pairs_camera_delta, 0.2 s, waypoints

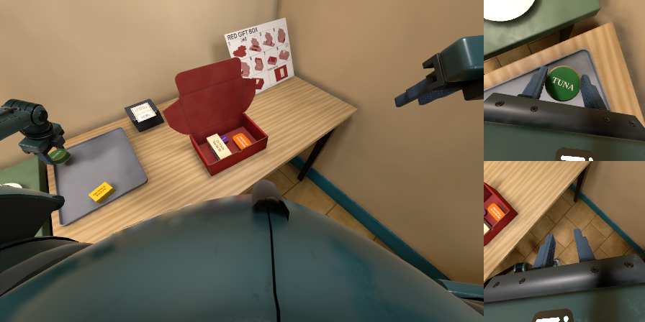R 335 -121 313, 6 13 99, 100 -7 -5, 33. L -700 -24 603, -45 54 71, -5 -81 58, 57. Base. Head 7 55. Camera 532, 0 -58 -81

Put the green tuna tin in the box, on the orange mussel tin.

R: position x=+1 y=-1 z=+0 rotation rx=+0.1 ry=+0.1 rz=+0.1 | L: position x=+60 y=-32 z=-63 rotation rx=+0.2 ry=+4.9 rz=+6.2 grip=-8 | base forward=+0 left=+0 turn_left=+0.0
